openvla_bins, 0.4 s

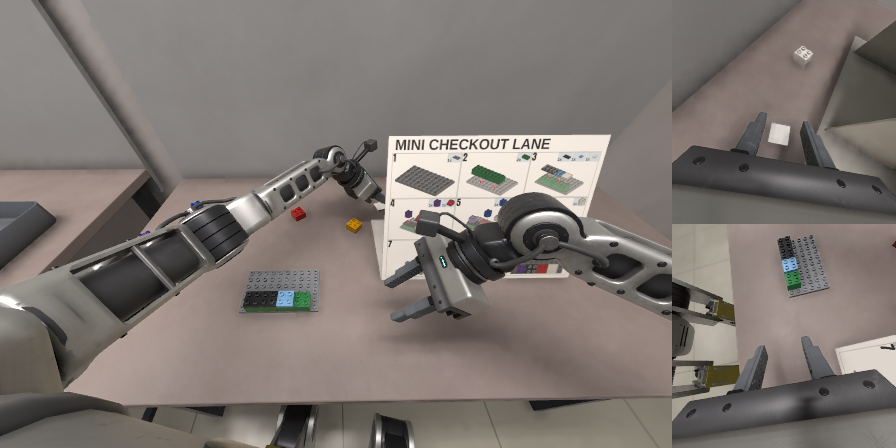R 98 121 372, -59 57 57, -2 -71 70, 48. L 131 -82 650, 70 28 66, 35 67 -66, 48. Base. Camera 457, 0 -70 -72

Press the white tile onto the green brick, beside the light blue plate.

128 128 128 128 128 128 111 128 133 133 128 128 128 111 128 128 128
